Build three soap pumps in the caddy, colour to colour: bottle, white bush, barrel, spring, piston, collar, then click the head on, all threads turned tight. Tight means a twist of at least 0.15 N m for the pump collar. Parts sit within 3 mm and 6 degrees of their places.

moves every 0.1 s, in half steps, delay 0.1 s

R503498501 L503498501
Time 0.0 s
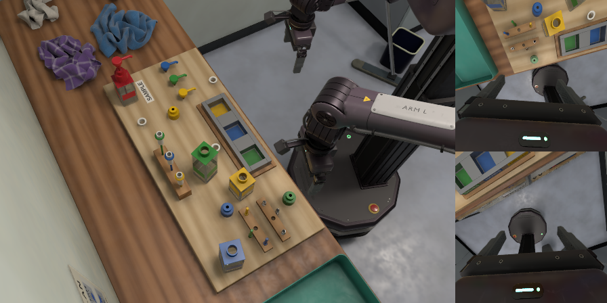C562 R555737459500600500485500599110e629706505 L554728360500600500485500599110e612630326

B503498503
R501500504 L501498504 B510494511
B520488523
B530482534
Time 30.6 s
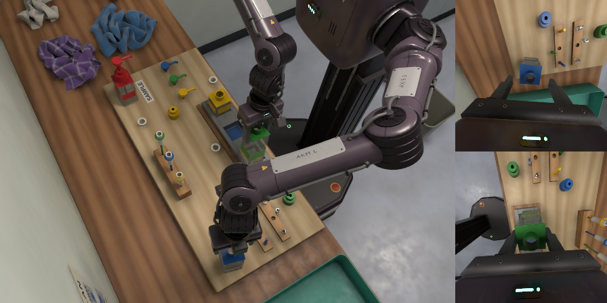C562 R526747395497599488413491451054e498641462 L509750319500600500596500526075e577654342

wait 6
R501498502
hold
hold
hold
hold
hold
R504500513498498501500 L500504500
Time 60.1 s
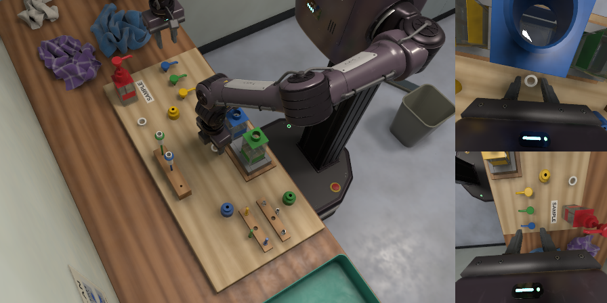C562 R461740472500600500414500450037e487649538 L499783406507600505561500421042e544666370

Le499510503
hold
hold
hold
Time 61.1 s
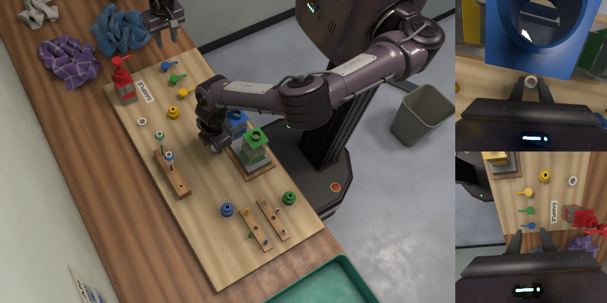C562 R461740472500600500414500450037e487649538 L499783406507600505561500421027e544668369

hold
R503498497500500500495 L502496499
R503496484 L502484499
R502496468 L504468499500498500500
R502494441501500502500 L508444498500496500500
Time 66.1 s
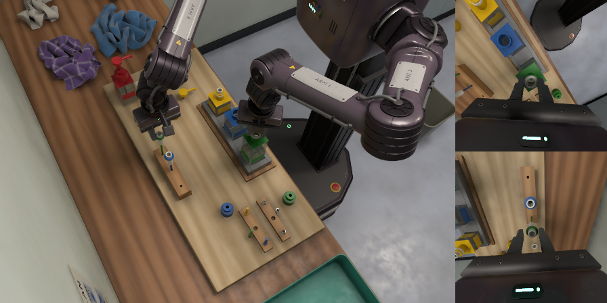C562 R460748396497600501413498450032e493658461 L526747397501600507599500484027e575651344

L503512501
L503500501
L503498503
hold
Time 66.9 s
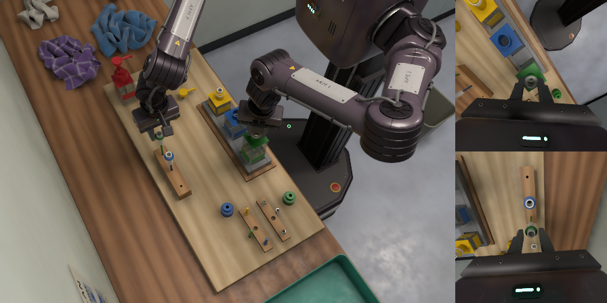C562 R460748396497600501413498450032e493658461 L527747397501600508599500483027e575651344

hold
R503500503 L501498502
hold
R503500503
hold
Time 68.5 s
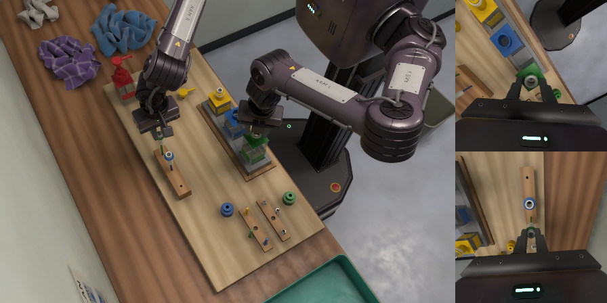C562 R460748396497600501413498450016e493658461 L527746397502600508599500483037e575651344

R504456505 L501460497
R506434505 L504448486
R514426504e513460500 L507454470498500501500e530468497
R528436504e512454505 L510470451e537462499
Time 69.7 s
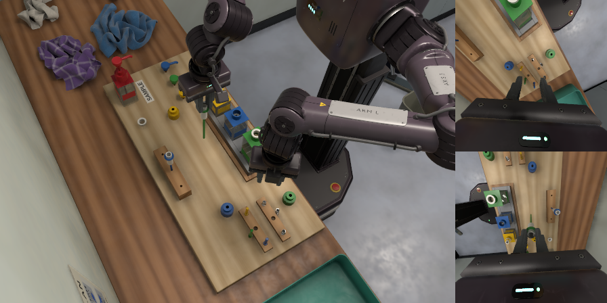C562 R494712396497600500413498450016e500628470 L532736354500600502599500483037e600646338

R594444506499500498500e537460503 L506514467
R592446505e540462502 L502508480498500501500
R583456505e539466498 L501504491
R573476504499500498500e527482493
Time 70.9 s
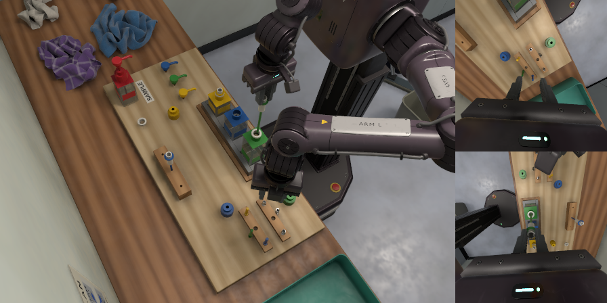C562 R527706396499600500413499450016e510619470 L533739347500600500599500483037e603647337

hold
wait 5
R499498503
hold
hold
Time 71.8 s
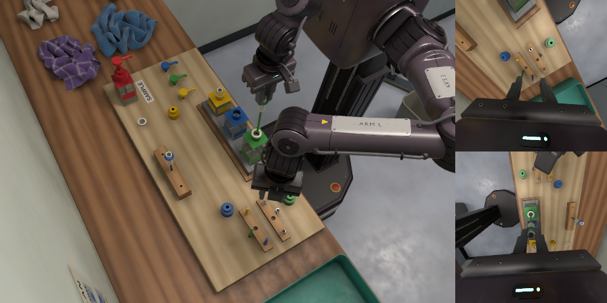C562 R527706396499600500413499450016e510619470 L533739347500600500599500483037e603647337

hold
R501502504
R502506506500498500500
R499510504
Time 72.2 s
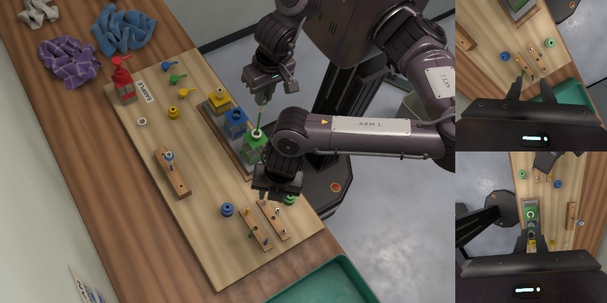C562 R527706396499600500413499450016e510619470 L533739347500600500599500483037e603647337

R499514504
R501522504
R501534502
R501550502
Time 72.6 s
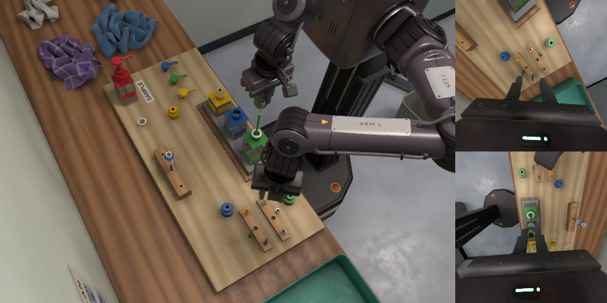C562 R526710397499600500414499450016e509620469 L533739347500600500599500483037e603647337

R501564504
R501574504e488534476
R501578504e490536476
R501578504e490540474
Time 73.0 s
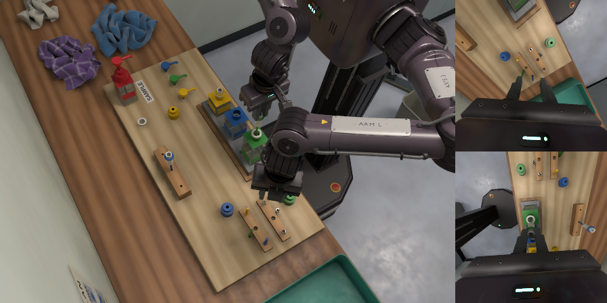C562 R526725396499600500414499449016e506627465 L533739347500600500599500483037e603647337

R501576504e490542474
R501564502e493538477
R501548502e496530482
R501530504e498520488
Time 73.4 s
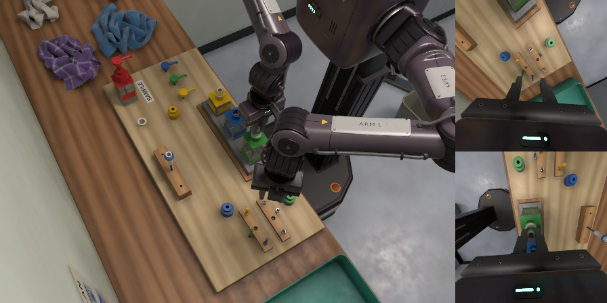C562 R526742397499600500414500450016e503636459 L533739347500600500599500483037e603647337

R501516504e500512492
R501506504
hold
hold
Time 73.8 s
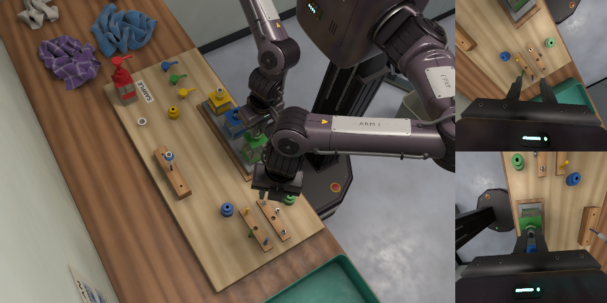C562 R527744397499600500414499450016e503638459 L533739347500600500599500483037e603647337

R499500503500500500510
R499500503500500500509
hold
R501502504
hold
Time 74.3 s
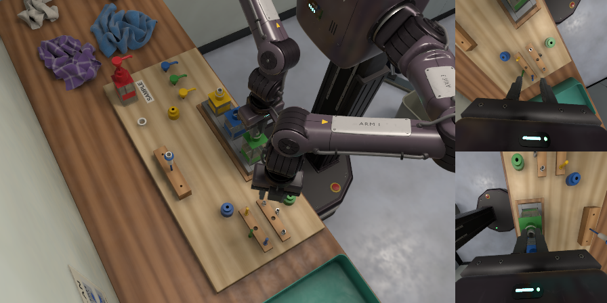C562 R526744396499600500414499449017e503638458 L533739347500600500599500483037e603647337

hold
R501496504 L501498504498498501486
R501482504 L501504510498494501500
R499468503500500500517 L497514518500490500500
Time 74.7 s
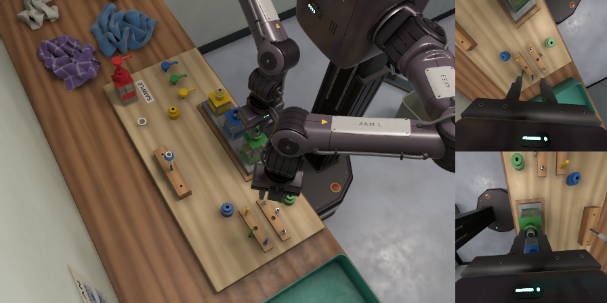C562 R526744397499600500414499450025e503638458 L533739347500600500599500484037e603647337

R492454507500502500500 L493526530500482500500
R480448510 L492536540500472500500
R466458517500504500500 L490544549500466500500
R450478522499508498500 L487548552500464500500
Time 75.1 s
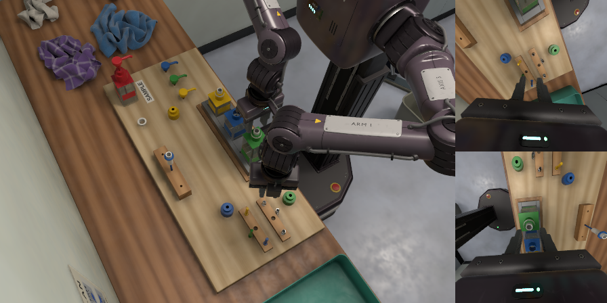C562 R524736397499600500413499450042e503633462 L532745352500600500600500498023e599649337

R437506526499510498500e479500527 L487550552500462500500
R427530529500510500500 L487550552500462500500
R418542534501510502500 L487548552501462502500
R413546536500512500500 L488548550501464502500
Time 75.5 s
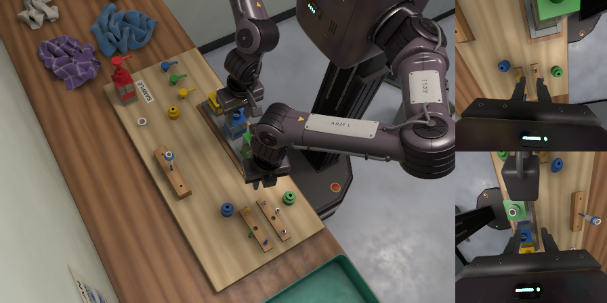C562 R511736402500600500410500456042e498633469 L529756363501600500597499526023e590654338

R411548537500512500500 L491546545500468500500e457524509
R410550539500512500500 L492544536500474500500e461522510
R409550537498512501500 L496542520500486500500
R408548535499512503500e466552525 L500540508500494500500
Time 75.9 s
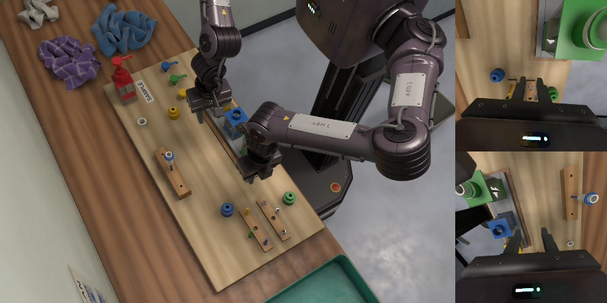C562 R491747410500600500407500464042e490639475 L526767372500600500588500548023e581660339

R409548537501512502500e463568528 L503528503
R409548537500512500500e469568527 L503516501
R409550537498512501500e476564522 L501506502
R411548537498512501500e481564519
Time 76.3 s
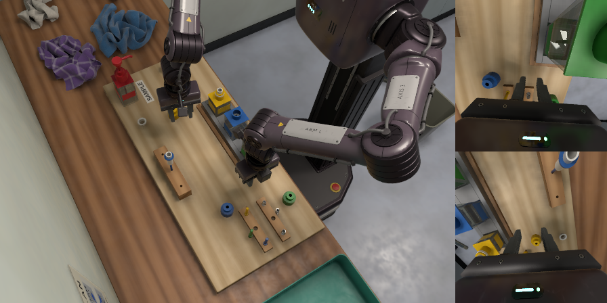C562 R471758417500600500404500473042e483651482 L526774373500600500586500551023e579664340

R410548539501512502500e489556506
R411548537501512502500e494556495
R421544529500510500500e496558489
R435540527500508500500e503552482 Le496500499
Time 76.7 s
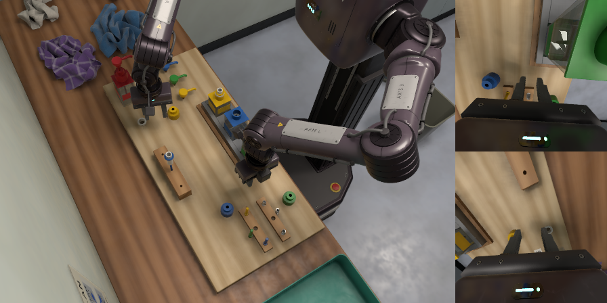C562 R450769425500600500402500482042e480664485 L526774373500600500586500550023e579664340

R457532518501506502500e506542479
R476522512499504503500e504536486
R494518508
R497506505
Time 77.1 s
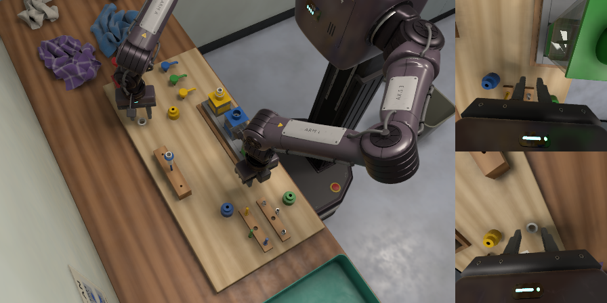C562 R440777429500600500401500486042e480673483 L526774373500600500586499550023e579664340

R501504502
hold
hold
hold
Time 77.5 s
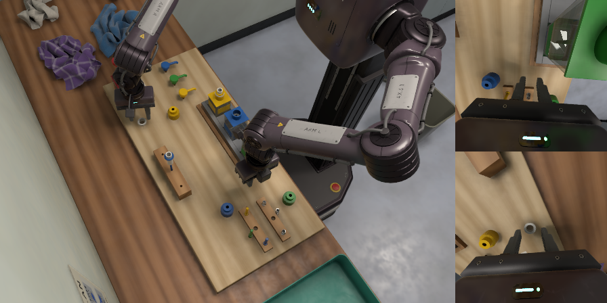C562 R439778429500600500401500487042e481674483 L526774373500600500586500550023e579664340

hold
hold
R505498503 L502498499
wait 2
L503500501
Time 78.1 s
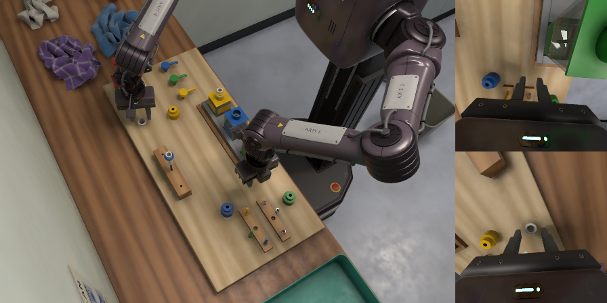C562 R439778429500600500401500487042e481674483 L526774373500600500586500550023e579663340

hold
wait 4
L510498491e513510494
L517498474e528520489
L530504455e541510485
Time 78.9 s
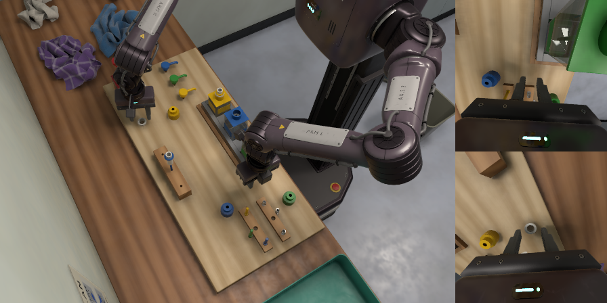C562 R439778429500600500401500487042e481674483 L527774371500600500586500550023e580664339

L534508443e546506486
L529514451499502503500
L520524471
L508522487e505522496
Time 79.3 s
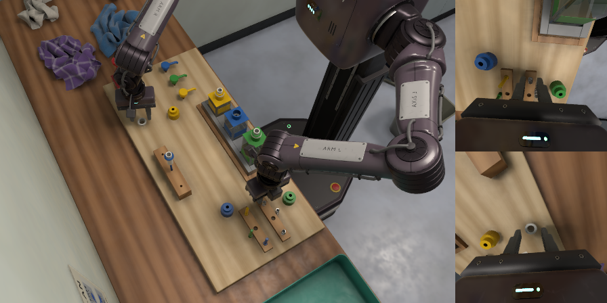C562 R439778429500600500401500487042e480674483 L533777361499600500587500550023e590666336

R501498504 L502516499e500522500
L501508502e494514502
L501502502
hold
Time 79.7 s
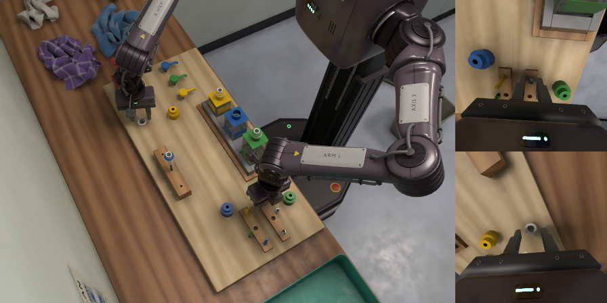C562 R439778429500600500401500487042e481674483 L534780359499600500587501550023e592670336

hold
hold
L503500501500500500485
hold
hold
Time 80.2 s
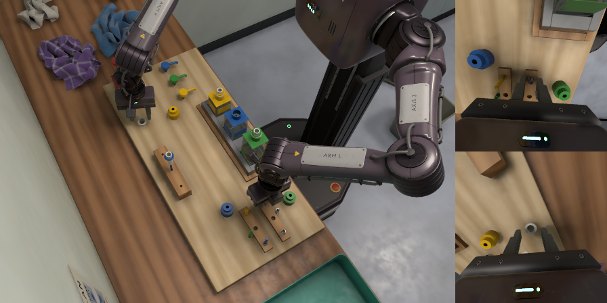C562 R439778429500600500401500487042e480674483 L534780359499600500587500550023e592670336

hold
hold
hold
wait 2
L501490502
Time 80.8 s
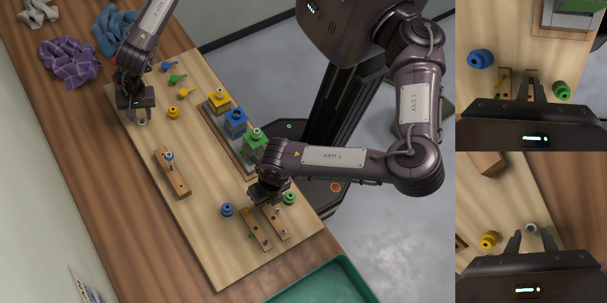C562 R439778429500600500401500487042e480674483 L534780359499600500587500550010e592670336

L501476502
L500458506
L496444514
L490432528
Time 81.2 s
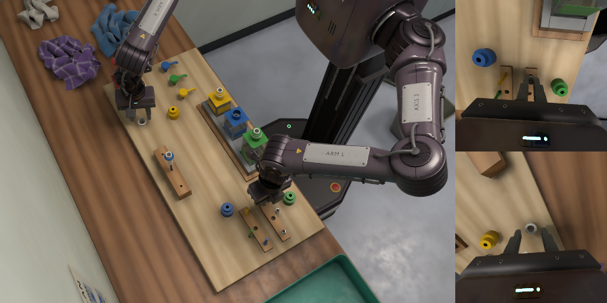C562 R439778429500600500401500487042e480674483 L534776360499600500587501550010e594668335

L483422547
L477414560
L474412565e455450516
L476416564e449434524
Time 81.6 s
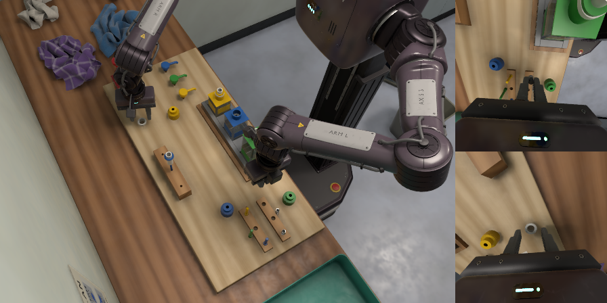C562 R439778429500600500401500487042e480674483 L530759368499600500587501550010e591662336

L477426562e453430530
L477436562e453442532
L475442567e449444539
L472458576e440456544
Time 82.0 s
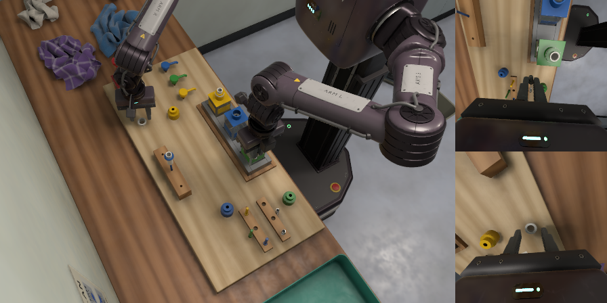C562 R439778429500600500401500487042e481674483 L525743382499600500587501550010e582648342

L470476583e433478546
L466490591e425494549
L461500596e419502557
L461506602e418506566
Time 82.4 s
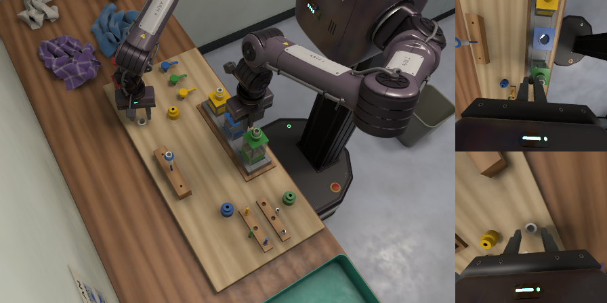C562 R439778429500600500401500487042e481674483 L518737399500600499587501550010e568641352

L462506604e424510570
L461504602e430512577
L460504601e437510581
L466508591
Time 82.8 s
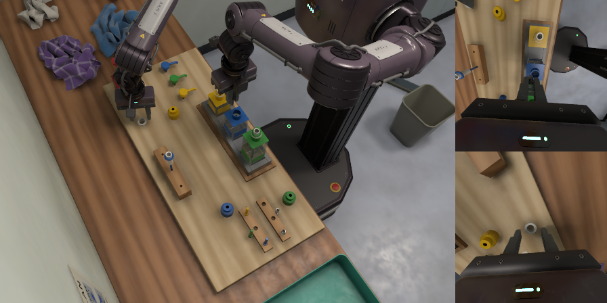C562 R439778429500600500401500487042e480674483 L508738422500600499587500550010e551643367

L473514574501498502500
L482522550
L490530528
L496528514
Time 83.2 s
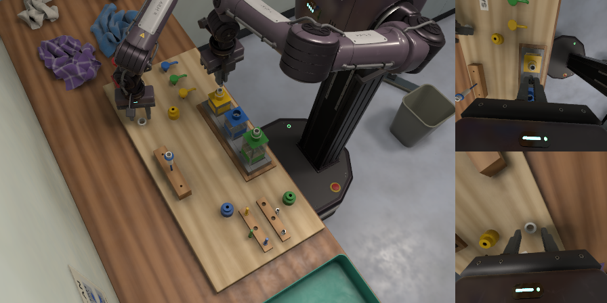C562 R439778430500600499401500487042e480674483 L502741439500600499586501550010e542646382

L499518504
L502510499
hold
hold
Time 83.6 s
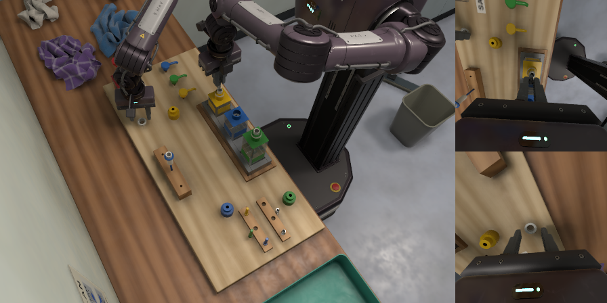C562 R439778429500600500401500487042e481674483 L501746440499600500586501550010e540649384

hold
hold
L504498499
L505498496
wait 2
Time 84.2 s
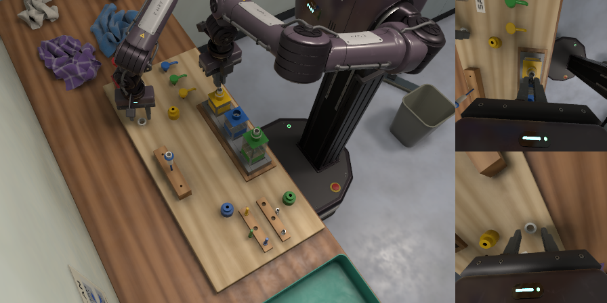C562 R439778430500600500401500487042e480674483 L501746440499600500586501550010e540649383

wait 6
R506498498
hold
hold
hold
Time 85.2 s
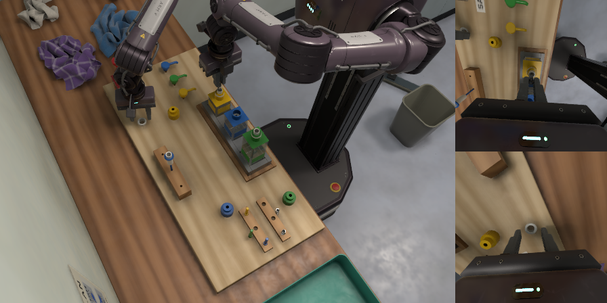C562 R439778429500600500401500487042e481674483 L501746440499600500586501550010e540649383

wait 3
L504504501
L507508502
L505512503
L504514501
L502512499
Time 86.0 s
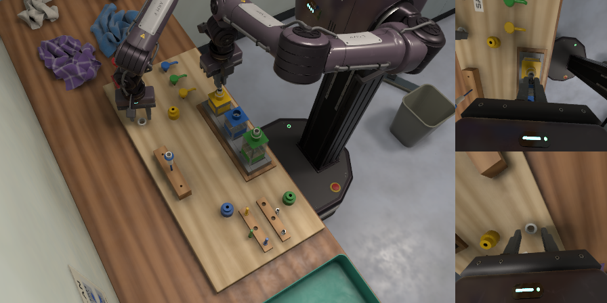C562 R439778429500600500401500487042e481674483 L501748441499600500586501550010e540650384

L502510499
L502514499
L504516499
L504514499
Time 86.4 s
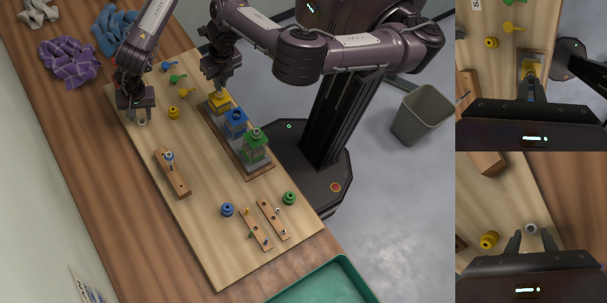C562 R439778429500600500401500487042e481674483 L501751441499600500586501550010e539652384

L502512499
hold
L504500499
hold
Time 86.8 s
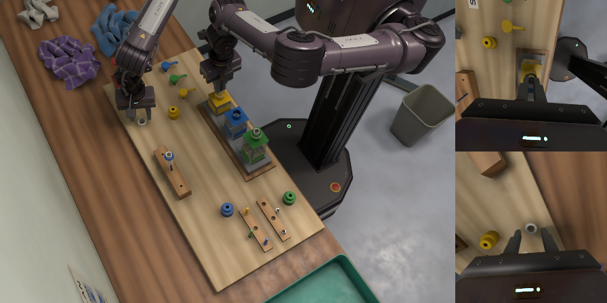C562 R439778429500600500401500487042e481674483 L501754441499600500586501550010e539654384

hold
L502498499502500499509
hold
L504498499500500500500
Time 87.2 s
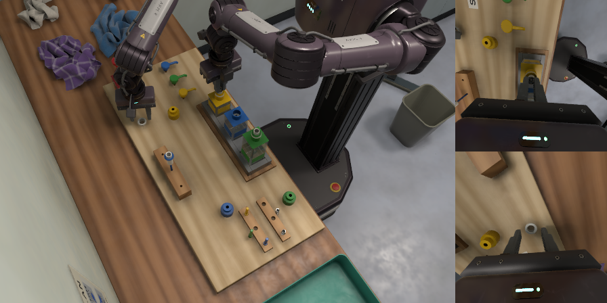C562 R439778429500600500401500487042e481674483 L501754440500600500586500550010e539654384

hold
hold
hold
hold
L502486499
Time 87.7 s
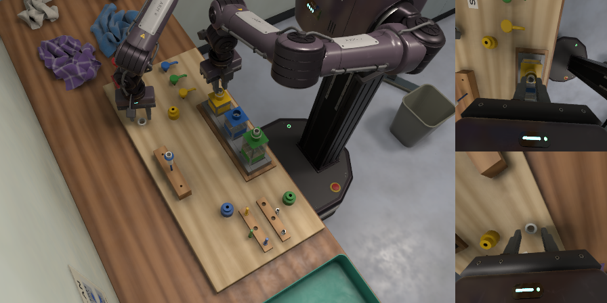C562 R439778429500600500401500487042e481674483 L501754440500600500586500550019e539654384

L503470497500500500503e506478498
L507458483
L511456467
L515470447
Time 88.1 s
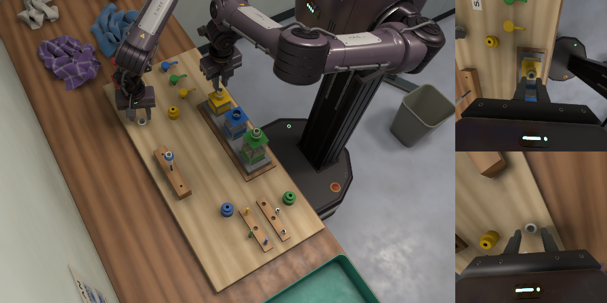C562 R439778429500600500401500487042e481674483 L502748439500600500586500550019e540650382

L519488429
L522502409
L524508398e547496431
L527510393e554494433
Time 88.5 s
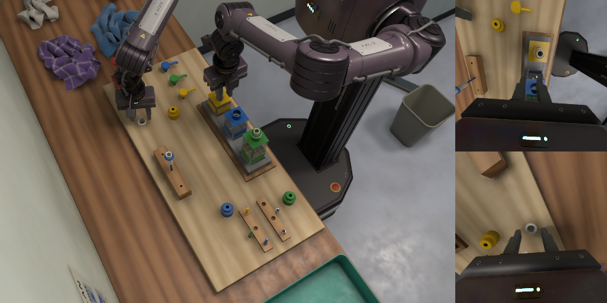C562 R439778429500600500401500487042e481674483 L505745421500600500586500550022e550647366

L527510393e556498438
L526510395
L526510397
R503498501 L525518400
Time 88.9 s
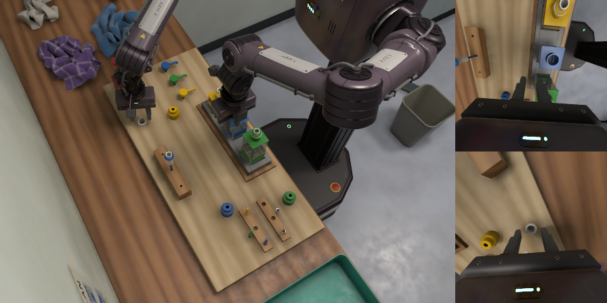C562 R439778429500600500401500487042e481674483 L510747401500600500586500550022e560646355

L524528402e545512465
L524536402e541512470
L522536403
L524536402e543532470
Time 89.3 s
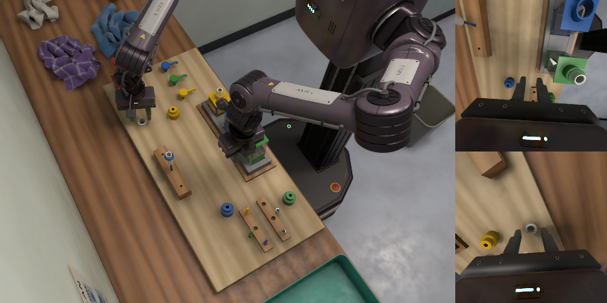C562 R439778429500600500401500487042e481674483 L515753378500600500586500550022e572648346

L524536402e540538473
L522534416e529538480
L517530436e522538485
L511526461e510532491
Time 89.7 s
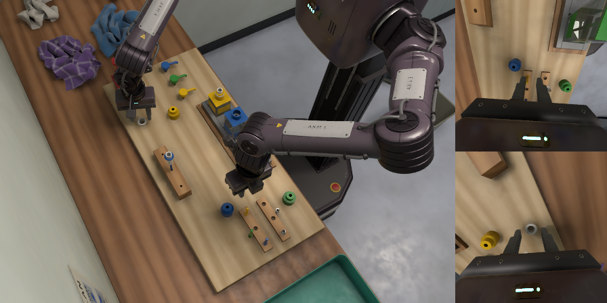C562 R439778429500600500401500487042e481674483 L520763356500600501586500550022e584657339

L505520482
L503512495
L503506501
L501500502
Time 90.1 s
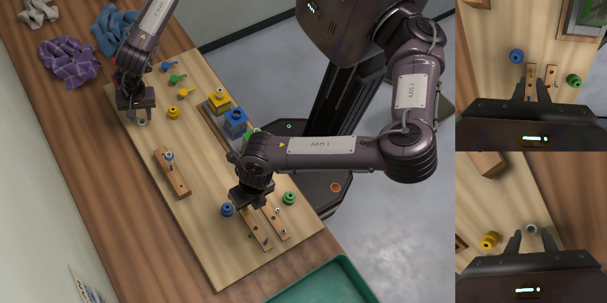C562 R439778429500600500401500487042e481674483 L521767351500600500586500550022e585660338

hold
L501498502
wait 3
L501498504
L500498506
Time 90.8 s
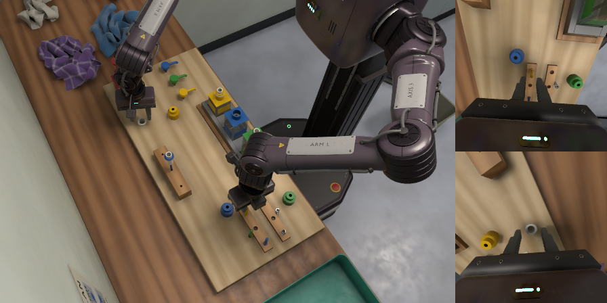C562 R439778429500600500401500487042e481674483 L521767351500600500586500550022e584660338

hold
hold
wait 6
R502498506
hold
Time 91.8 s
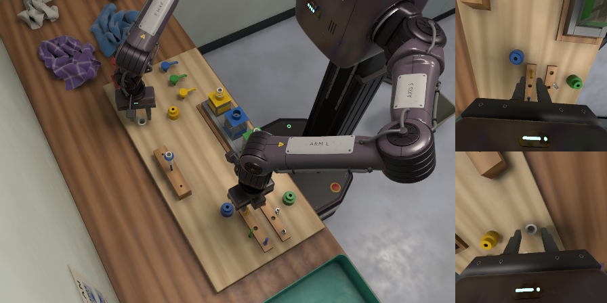C562 R439778429500600500401500487042e481674483 L521767352500600500586500550022e584660338

hold
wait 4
L503504501499500498500
L503512501
R501500504 L503520501
